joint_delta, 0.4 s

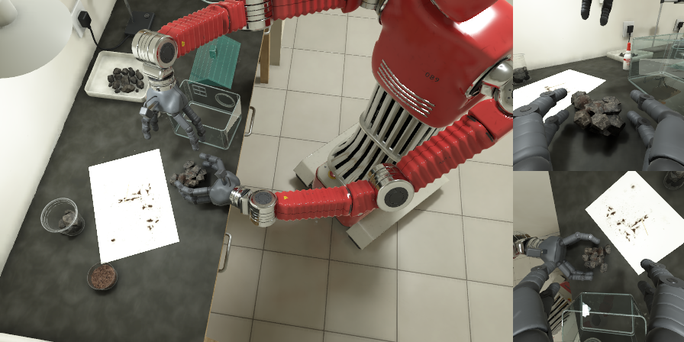R joints 103 22 -61 43 -98 94 -102, 761 -214 933, 20 31 -93, 55 -82 -16, 124, tips 19 -70 146, 18 70 147, -18 70 146, -18 -70 146. L joints 70 -3 -42 43 -80 41 -166, 762 -161 798, 36 -90 -23, -93 -35 -11, 92, tips 18 54 147, 18 -54 147, -18 -54 147, -18 54 147. Torso joints 260. Camera 887 331 1808, -24 -35 -90, -81 59 -1

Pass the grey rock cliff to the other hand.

R500500500500500500500501i500501500m500500500r500500500 L496485527465528503473501t500500500i500500500m500500500r500501500
